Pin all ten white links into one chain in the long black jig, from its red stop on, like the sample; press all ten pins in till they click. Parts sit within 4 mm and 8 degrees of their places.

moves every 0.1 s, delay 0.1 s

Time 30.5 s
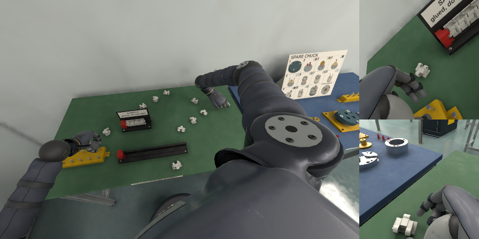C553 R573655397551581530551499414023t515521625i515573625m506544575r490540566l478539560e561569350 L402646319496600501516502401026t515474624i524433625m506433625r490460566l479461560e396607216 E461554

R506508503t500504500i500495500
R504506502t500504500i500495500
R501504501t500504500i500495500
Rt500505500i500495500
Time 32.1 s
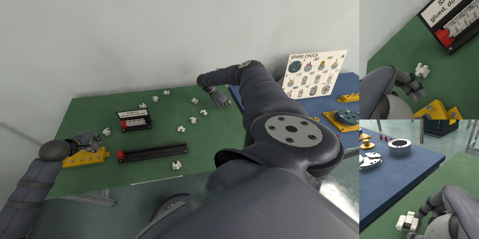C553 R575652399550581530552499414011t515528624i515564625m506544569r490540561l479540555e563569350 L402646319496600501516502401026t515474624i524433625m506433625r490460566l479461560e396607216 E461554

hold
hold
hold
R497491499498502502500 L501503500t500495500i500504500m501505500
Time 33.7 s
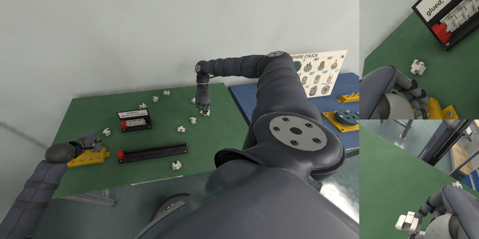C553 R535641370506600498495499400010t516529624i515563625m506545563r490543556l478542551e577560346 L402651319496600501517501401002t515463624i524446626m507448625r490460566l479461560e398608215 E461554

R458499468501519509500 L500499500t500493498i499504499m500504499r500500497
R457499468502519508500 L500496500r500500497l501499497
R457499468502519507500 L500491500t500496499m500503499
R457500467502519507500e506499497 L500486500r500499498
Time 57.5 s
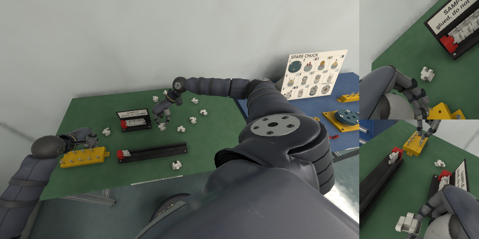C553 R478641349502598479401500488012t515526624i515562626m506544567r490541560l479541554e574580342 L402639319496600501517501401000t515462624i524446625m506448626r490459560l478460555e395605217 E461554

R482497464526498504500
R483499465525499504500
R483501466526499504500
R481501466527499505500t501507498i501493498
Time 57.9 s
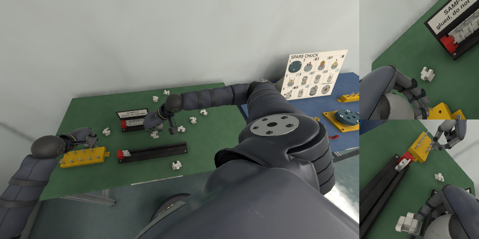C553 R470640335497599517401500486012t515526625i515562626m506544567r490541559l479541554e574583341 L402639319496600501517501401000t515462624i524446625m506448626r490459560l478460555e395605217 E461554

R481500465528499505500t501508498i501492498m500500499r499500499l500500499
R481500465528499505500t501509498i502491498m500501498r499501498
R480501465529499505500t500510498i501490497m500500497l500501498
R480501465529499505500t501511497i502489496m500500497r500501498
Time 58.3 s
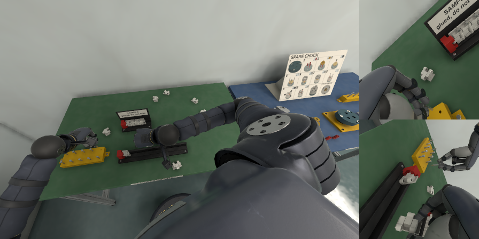C553 R462640321490584553401498484012t515526624i516562626m506544566r490542559l478541553e563599335 L402639319496600501517501401000t515462624i524446625m506448626r490459560l478460555e395605217 E461554

R482505469526499505500t501512497i502488496m500501498r500501498l500501498
R485511477523499504500
R490515488517500503500t501509498i501491497m500501499e485514484
R495516499509500501500t500505499i500495499
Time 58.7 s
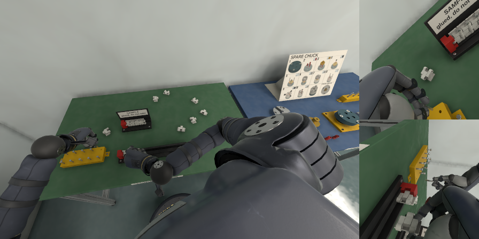C553 R454641309484558580402498482011t515527624i516561625m507545563r490543556l478542551e550615323 L402639319496600501517502401000t515462624i524446625m506448626r490459560l478460555e395605217 E461554

R498512504m500499502r500500501l501499501
R500506503501499500500m500499503r500499502l501499502
hold
Rm500500502r500499502l500499502
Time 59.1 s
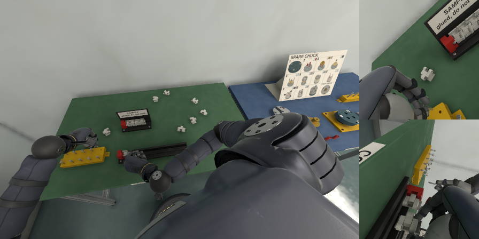C553 R452646309483551585402499481012t515527624i516563626m507544565r490542557l478541552e548616321 L402639319496600501517501401000t515462624i524446625m506448626r490459560l478460555e395605217 E461554

hold
R500501502502498501500
R500502504506495502500
R501502506506496502500
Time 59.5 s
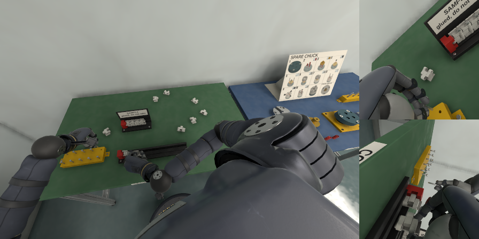C553 R452646310482549585402498480012t515527624i516563626m507544566r490541559l478540554e549616322 L402639319496600501517502401000t515462624i524446625m506448626r490459560l478460555e395605217 E461554

R500501507503498501500
R499502505
R499503502
R500505500
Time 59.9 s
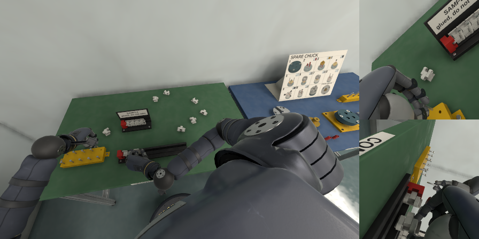C553 R452647312477544587403498476012t515527624i516563626m507544566r490541559l478540554e551614323 L402639319496600501517502401000t515462624i524446625m506448626r490459560l478460555e395605217 E461554

R500505500498500500500
R500504501496500500500
R500502501495500500500
R500501501
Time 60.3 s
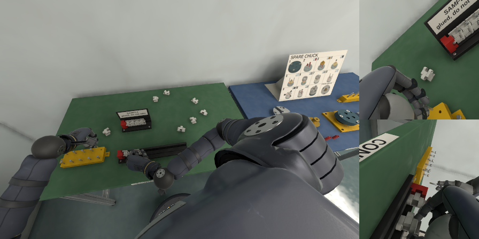C553 R452649313478547586403497476012t515527624i516563626m507544566r490541559l478540554e551614323 L402639319496600501517502401000t515462624i524446625m506448626r490459560l478460555e395605217 E461554

hold
R500501500499500499500
hold
R500500500500500500500t502506499i501492498
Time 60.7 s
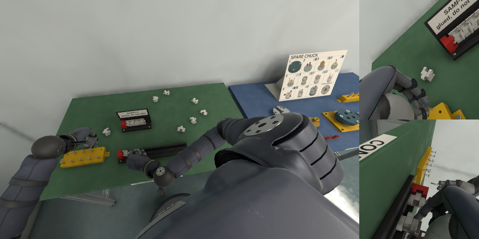C553 R452649313478549584403497476012t515527624i515563626m507544566r490541559l478540554e552614324 L402639319496600501517502401000t515462624i524446625m506448626r490459560l478460555e395605217 E461554

Rt502507499i501491498
Rt502505499i501494498m500500499r500501499l500501499
Rt500502499i500497499r500500499
R501500499t499500500i500501500m500500501r500499500l500499500
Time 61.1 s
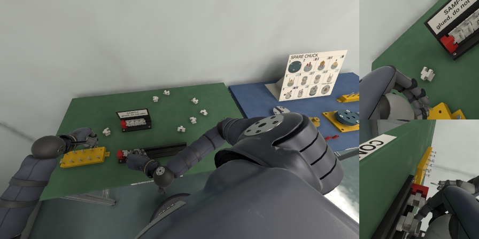C553 R452649313478549584403497476012t515526624i515562626m507544566r490542559l478541553e552614323 L402639319496600501517502401000t515462624i524446625m506448626r490459560l478460555e395605217 E461554

Rt500499500i500502500m500500501r500499501l500499501
Rt500497500i500503500
R500500500498495498500t500496500i500504500
R501500500495488497500t500492500i500512500m500500502r500500502l501500502
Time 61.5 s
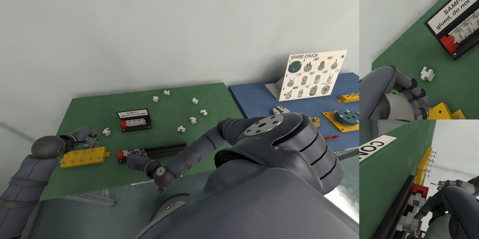C553 R452649312477550584403497475015t515524624i515565626m507544567r490541559l478540554e552614323 L402639319496600501517502401000t515462624i524446625m506448626r490459560l478460555e395605217 E461554

R502502500493485496500t500495500i500511499m500498504
R503505500493484495500t501498500i500506499m500499504r500500502e511476522
R503508499493483495500m500500505r500500502l500500502e509475521
R502508499492483496500t500501500i500499500r500500502
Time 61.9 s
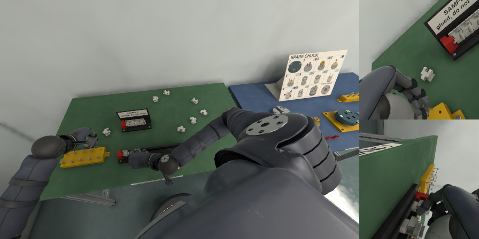C553 R452651312463559572411500455025t515519624i515575625m507543571r490541562l478540556e556606331 L402639319496600501517502401000t515462624i524446625m506448626r490459560l478460555e395605217 E461554

R498506499494488497500r500500502l500500502
R492502499r500500502l500500502
R488500498r500500502
R487500498m499500501r500500502
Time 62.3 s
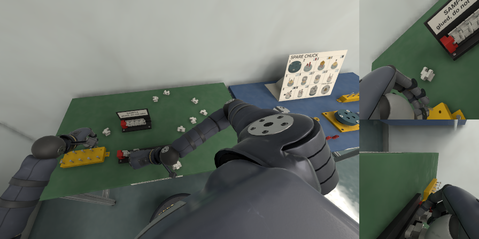C553 R450653311456565563418500443024t515520624i515575625m507544573r490541564l478540558e557600336 L402639319496600501517502401000t515462624i524446625m506448626r490459560l478460555e395605217 E461554

R487500498
R487500498t500499500r500499501l501499501
R489500499
R492500499
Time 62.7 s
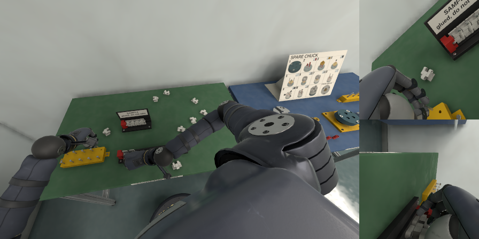C553 R445654310456565563418500443024t515520624i515575625m506544574r490540566l478539559e551602336 L402639319496600501517502401000t515462624i524446625m506448626r490459560l478460555e395605217 E461554

R495500500t499499501
R497499500
R501499501
R506500502t498502500
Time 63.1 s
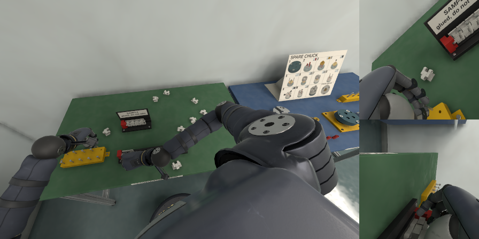C553 R443653309456565563418500443026t516518625i515575625m506544574r490540566l479539560e549602336 L402639319496600501517502401000t515462624i524446625m506448626r490459560l478460555e395605217 E461554

R511495501
R515487498
R511487496
R505494497
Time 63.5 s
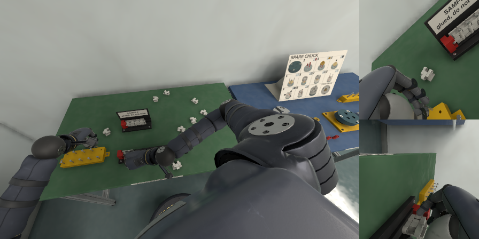C553 R448650309456565563418500443024t514520625i515575625m506544574r490540566l479539560e553601336 L402639319496600501517502401000t515462624i524446625m506448626r490459560l478460555e395605217 E461554

hold
Rt501500499
hold
hold
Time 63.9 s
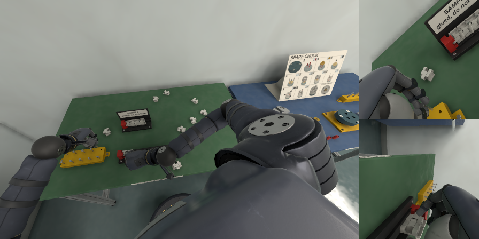C553 R449649309456565563418500443024t515520624i515575625m506544574r490540566l479539560e554600336 L402639319496600501517501401000t515462624i524446625m506448626r490459560l478460555e395605217 E461554

Rt500499500 L499493499
L495488497
L483488491
L473492484
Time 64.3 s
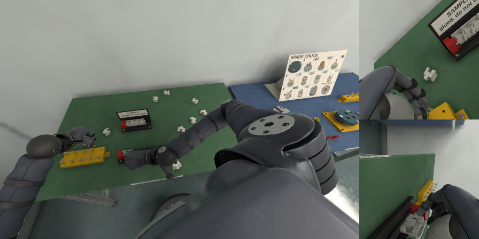C553 R449649309456565563418500443025t515519624i515575625m506544574r490540566l479539560e554600336 L401636318495600501516502401000t515462624i524446625m506448626r490459560l478460555e394604216 E461554

L470494483
L472495485
L479496488
L486497492
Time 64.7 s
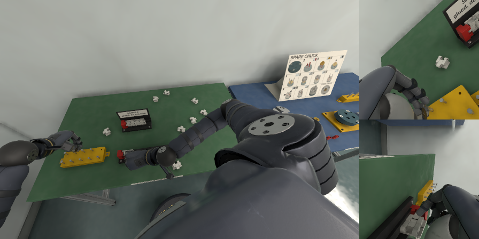C553 R449649309456565563418500443025t515519624i515575625m506544574r490540566l479539560e554600337 L388634312495600501517502401000t515462624i524446625m506448626r490459560l478460555e390600210 E461554

L494498497
L498499499
hold
hold
L499494499
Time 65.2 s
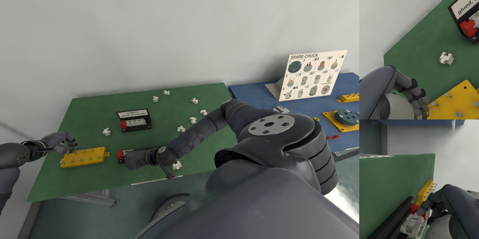C553 R449649309456565563418500443025t515519624i515575625m506544574r490540566l479539560e554600336 L386633310496600501517502401000t515462624i524446625m506448626r490459560l478460555e389599207 E461554

L496489497
L484488491
L472491485
L469493483
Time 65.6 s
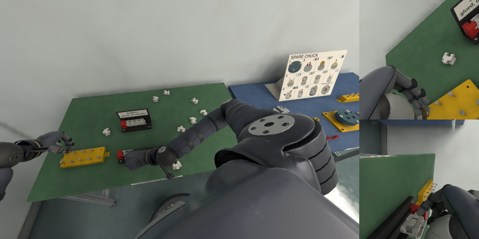C553 R449649309456565563418500443025t515519624i515575625m506544574r490540566l479539560e554600336 L383630308496600501516502401000t515462624i524446625m506448626r490459560l478460555e387597206 E461554

L472495485e492488484
L479496489
L487497493
L494498496
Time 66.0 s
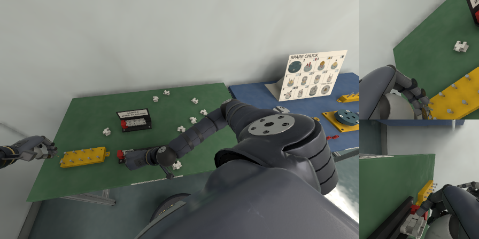C553 R449649309456565563418500443025t515519624i515575625m506544574r490540566l479539560e554600337 L371627302496600501517502401000t515462624i524446625m506448626r490459560l478460555e384592200 E461554

hold
hold
hold
R506490500499501500500t500494500i500506500
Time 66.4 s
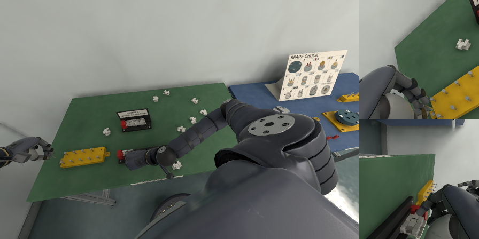C553 R449649309456565563418500443025t515519624i515575625m506544574r490540566l479539560e554600336 L370627301496600501517502401000t515462624i524446625m506448626r490459560l478460555e384592199 E461554

R508481502498502499500e503489508
R494479512496506497500e489487511
R475484523493510496500e472488511
R462491529489513494500
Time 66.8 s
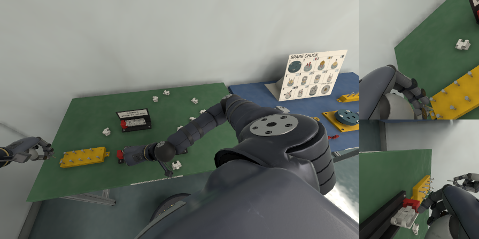C553 R448642312462568562414499448033t515514624i515580625m506544574r490540566l479539560e553597339 L370626301495600501517502401000t515462624i524446625m506448626r490459560l478460555e383592199 E461554

R459498530485515492500
R463499526481517492500
R468499523479518493500
R471499521478519495500
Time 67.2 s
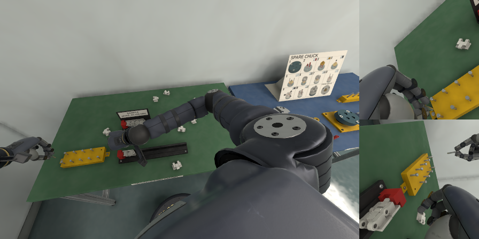C553 R433642324484585550405500470033t515514624i515580625m506544574r490540566l479539560e537593342 L370627301496600501517501401000t515462624i524446625m506448626r490459560l478460555e384592199 E461554

R472499521479520496500
R472500522481521498500
R472501522484523500500
R472502522489526501500e471503489
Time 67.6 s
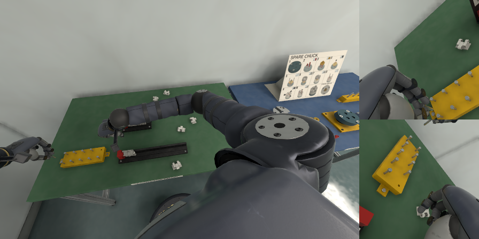C553 R421643332500597524400500500033t515514624i515580625m506544574r490540566l479539560e524592341 L370627301496600501517502401000t515462624i524446625m506448626r490459560l478460555e384592199 E461554

R472502521493528501500e467502487
R472501520497529501500
R474502518499529501500 L500500500
R475503518499529502500
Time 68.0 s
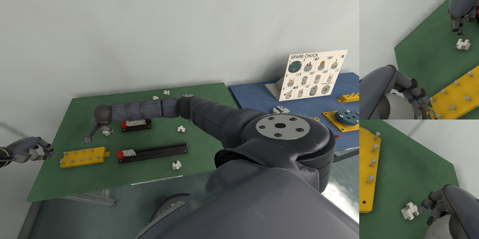C553 R409643341507599512409501541033t515514624i515580625m506544574r490540566l479539560e510593335 L370627301496600501517502401000t515462624i524446625m506448626r490459560l478460555e384592199 E461554

R478504517497529504500
R482507516495526506500
R486510513495521507500
R492514508497514505500
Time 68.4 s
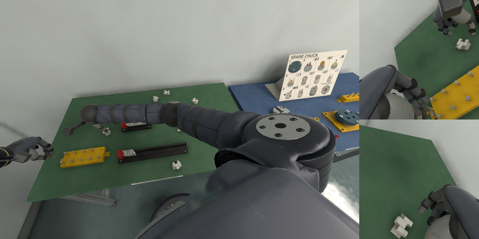C553 R400646347504600503432501573033t515514624i515580625m506544574r490540566l479539560e497593326 L370627301496600501517502401000t515462624i524446625m506448626r490459560l478460555e384592199 E461554

R497516503499507503500
R499511501
R500503501500500501500
R500499500500500501500
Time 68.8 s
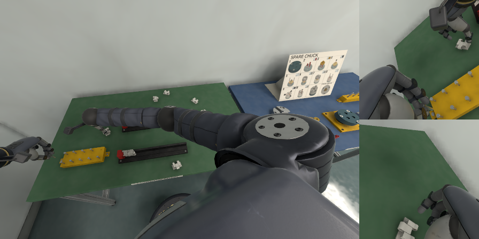C553 R398651348501600500439500579033t515514624i515580625m506544574r490540566l479539560e494594322 L370627301496600501517502401000t515462624i524446625m506448626r490459560l478460555e384592199 E461554

hold
hold
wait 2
R502505500t500505500i500495500
R504510500500499500500
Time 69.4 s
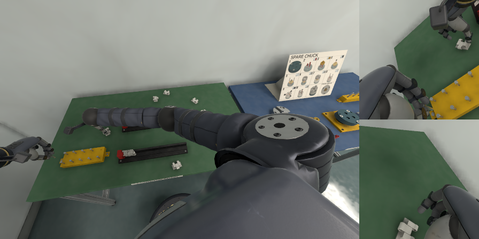C553 R398651348500600500439500579033t515514624i515580625m506544574r490540566l479539560e494594322 L370627301496600501517502401000t515462624i524446625m506448626r490459560l478460555e384592199 E461554

R503513500t500505500
R501512501t500504500i500496500
R500509500t500503500i500496500
R500506500t500503500i500496500
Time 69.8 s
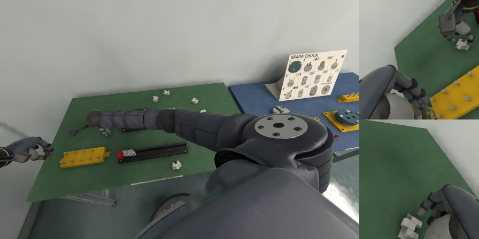C553 R399656349500600500438500579026t515519624i515575625m506544574r490540566l479539560e495596321 L370627301496600501517502401000t515462624i524446625m506448626r490459560l478460555e384592199 E461554

Rt500503500i500496500
Rt500504500i500496500
Ri500496500
Rt499504500i499496500
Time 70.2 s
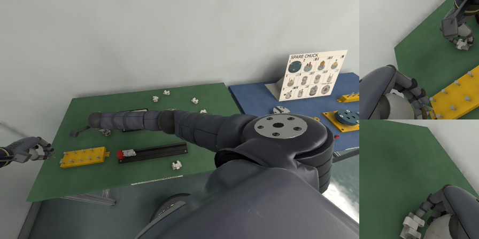C553 R399657349500600500438500579020t515522624i516571625m506544574r490540566l479539560e494596321 L370627301496600501517502401000t515462624i524446625m506448626r490459560l478460555e384592199 E461554

Ri499496500
Rt500501500i500499500
Rt501504499i501495499m500500499r500500499l500500499
Rt501509498i501491498m501500497r500500497l500500497
R500496500t501511497i501489497l501500497e500496503
R500491500t501510498m500500497r500500497
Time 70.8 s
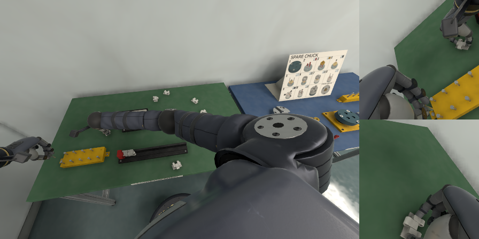C553 R399657349500600500438500579016t515525624i515568625m506544572r490540564l479539558e494596320 L370627301496600501517502401000t515462624i524446625m506448626r490459560l478460555e384592199 E461554

R500483500t501511498i501488497m500500497r500500497l501501497
R501479500m500500497
R501485500m500500497r500500497
R500495500m500500497r500500497l500500498
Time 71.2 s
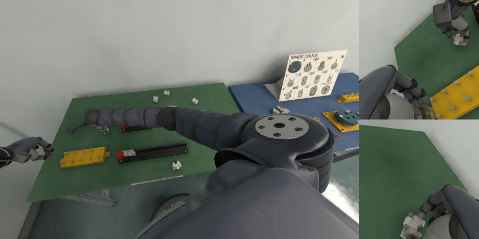C553 R399650349500600500438500579015t515525624i515568625m507544569r490540561l479540555e495595323 L370627301496600501517502401000t515462624i524446625m506448626r490459560l478460555e384592199 E461554

hold
Rm500500497r500501497l500500498
R500498499
R501489499
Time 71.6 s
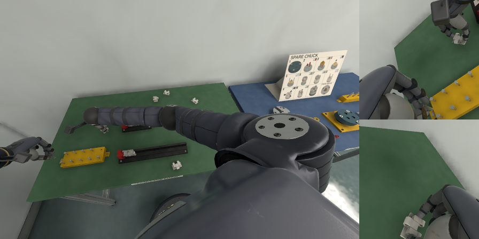C553 R399650349500600500438500579015t515525624i515568625m507544565r490540558l479540552e495594323 L370627301496600501517502401000t515462624i524446625m506448626r490459560l478460555e384592199 E461554

R503479500500501500500m500501498r499501499l500501499
R512470497500502500500
R525468493500504500500e523500519
R539476488500505500500t500511497r500502499l500501499e534506520
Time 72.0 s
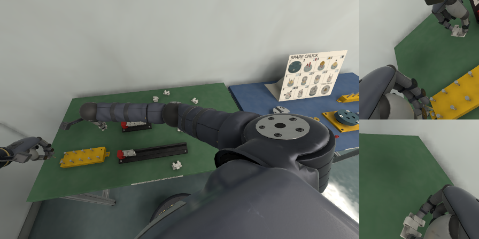C553 R403640347500600500440500580016t515525624i515568625m507545563r490541557l478541551e498593326 L370627301496600501517502401000t515462624i524446625m506448626r490459560l478460555e384592199 E461554

R549486486500506500500e540512516
R553493485499507500500e543514512
R554496485499507500500e542513509
R554498487499507500500e542511507
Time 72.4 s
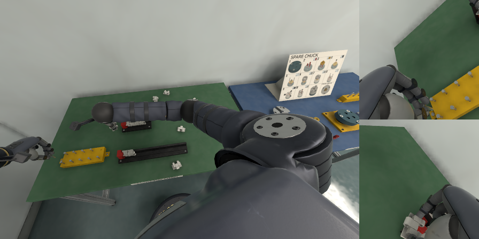C553 R423634342498600500448499585016t514526624i515568625m507545563r490543556l478542551e514597333 L370627301496600501517502401000t515462624i524446625m506448626r490459560l478460555e384592199 E461554

R554499489499508500500e541509505
R555500491499509499500
R556501493499510499500
R555505497499510499500
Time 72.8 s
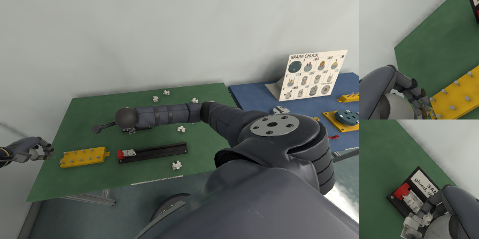C553 R446633337498600500459499591016t514526624i515568625m507545563r490543556l478542551e532602336 L370627301496600501517502401000t515462624i524446625m506448626r490459560l478460555e384592199 E461554

R553510501499511499500
R547520507499512499500e543501496
R540530512498512500500e539500495
R528537512498509500500e529502493
